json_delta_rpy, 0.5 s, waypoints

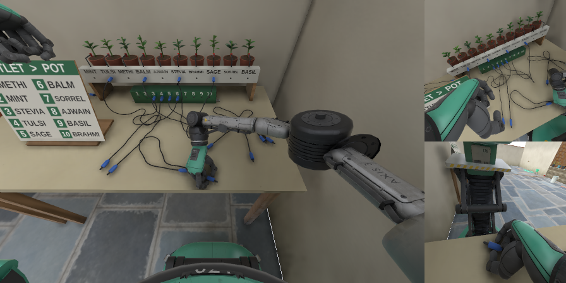R 364 6 -4, -24 -42 -88, -87 50 0, 11, tips 18 28 106, 17 65 108, 6 44 74, -10 40 66, -21 39 60. L 468 374 353, -26 -32 -91, -96 3 26, 15, tips 17 -26 106, 17 -68 108, 7 -44 74, -10 -40 66, -21 -40 59. Base. Head 0 43. Camera 137 0 489, 64 0 -77, 0 -100 0

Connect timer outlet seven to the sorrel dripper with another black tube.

{"right": {"position": {"x": -0.2, "y": -0.3, "z": -1.6}, "rotation": {"roll": 0.1, "pitch": 0.0, "yaw": 0.1}, "grip": 0.02, "thumb": {"thumb_x": -0.8, "thumb_y": 5.6, "thumb_z": -0.2}, "index": {"index_x": 0.7, "index_y": -8.4, "index_z": -0.1}, "middle": {"middle_x": 0.0, "middle_y": 0.1, "middle_z": -0.1}, "little": {"little_x": 0.2, "little_y": 0.0, "little_z": 0.1}}, "left": {"position": {"x": 0.2, "y": 0.1, "z": 0.0}, "grip": 0.16, "index": {"index_x": 0.1, "index_y": -0.7, "index_z": -0.1}, "middle": {"middle_x": 0.0, "middle_y": 0.0, "middle_z": 0.1}, "ring": {"ring_x": 0.0, "ring_y": 0.3, "ring_z": -0.5}, "little": {"little_x": 0.2, "little_y": 0.0, "little_z": 0.0}}, "base": {"forward": 0.0, "left": 0.1, "turn_left": 0.0}}
